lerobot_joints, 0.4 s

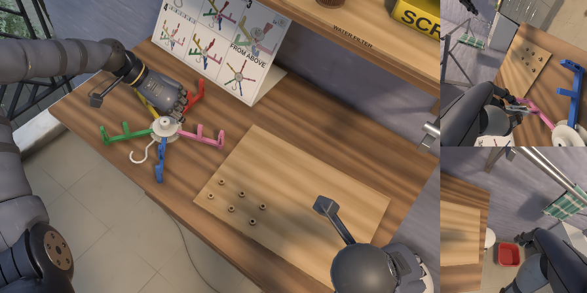R joints 94 13 -74 93 -122 98 -106, 561 28 282, 0 0 -100, 100 0 0, 96, tips 15 -12 123, 21 106 124, 4 106 125, -13 107 122, -28 104 102. L joints 19 109 -53 87 -8 46 50, 418 587 133, 42 14 -89, -46 88 -8, 0, tips 21 -45 123, 22 -72 127, 6 -35 72, -10 -40 66, -21 -39 60. Torso joints 684. Camera 226 -43 957, 26 49 -83, 91 -40 4
{"right_j1.pos": 93.6, "right_j2.pos": 12.6, "right_j3.pos": -74.4, "right_j4.pos": 93.4, "right_j5.pos": -122.4, "right_j6.pos": 98.1, "right_j7.pos": -106.0, "right_grip.pos": 100, "right_thumb_x.pos": 15.0, "right_thumb_y.pos": -12.0, "right_thumb_z.pos": 123.1, "right_index_x.pos": 21.1, "right_index_y.pos": 105.6, "right_index_z.pos": 124.2, "right_middle_x.pos": 4.0, "right_middle_y.pos": 106.3, "right_middle_z.pos": 125.3, "right_ring_x.pos": -12.5, "right_ring_y.pos": 106.7, "right_ring_z.pos": 121.6, "right_little_x.pos": -28.1, "right_little_y.pos": 104.3, "right_little_z.pos": 102.2, "left_j1.pos": 18.5, "left_j2.pos": 108.9, "left_j3.pos": -52.7, "left_j4.pos": 86.6, "left_j5.pos": -7.8, "left_j6.pos": 45.6, "left_j7.pos": 50.0, "left_grip.pos": 0, "left_thumb_x.pos": 21.0, "left_thumb_y.pos": -45.1, "left_thumb_z.pos": 122.8, "left_index_x.pos": 22.4, "left_index_y.pos": -72.0, "left_index_z.pos": 127.0, "left_middle_x.pos": 5.8, "left_middle_y.pos": -35.2, "left_middle_z.pos": 71.5, "left_ring_x.pos": -10.0, "left_ring_y.pos": -40.2, "left_ring_z.pos": 65.8, "left_little_x.pos": -21.0, "left_little_y.pos": -39.2, "left_little_z.pos": 59.6, "t1.pos": 683.6}

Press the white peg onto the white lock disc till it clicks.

{"right_j1.pos": 93.6, "right_j2.pos": 12.7, "right_j3.pos": -74.4, "right_j4.pos": 93.5, "right_j5.pos": -122.4, "right_j6.pos": 98.1, "right_j7.pos": -106.1, "right_grip.pos": 100, "right_thumb_x.pos": 14.9, "right_thumb_y.pos": -12.0, "right_thumb_z.pos": 123.1, "right_index_x.pos": 21.1, "right_index_y.pos": 105.6, "right_index_z.pos": 124.3, "right_middle_x.pos": 3.9, "right_middle_y.pos": 106.3, "right_middle_z.pos": 125.3, "right_ring_x.pos": -12.6, "right_ring_y.pos": 106.7, "right_ring_z.pos": 121.6, "right_little_x.pos": -28.2, "right_little_y.pos": 104.3, "right_little_z.pos": 102.2, "left_j1.pos": 19.4, "left_j2.pos": 102.1, "left_j3.pos": -57.8, "left_j4.pos": 71.3, "left_j5.pos": -5.9, "left_j6.pos": 54.8, "left_j7.pos": 41.4, "left_grip.pos": 0, "left_thumb_x.pos": 21.6, "left_thumb_y.pos": -49.6, "left_thumb_z.pos": 121.2, "left_index_x.pos": 21.9, "left_index_y.pos": -66.8, "left_index_z.pos": 126.2, "left_middle_x.pos": 5.7, "left_middle_y.pos": -35.2, "left_middle_z.pos": 71.6, "left_ring_x.pos": -10.1, "left_ring_y.pos": -39.4, "left_ring_z.pos": 66.5, "left_little_x.pos": -20.7, "left_little_y.pos": -39.2, "left_little_z.pos": 59.6, "t1.pos": 683.6}
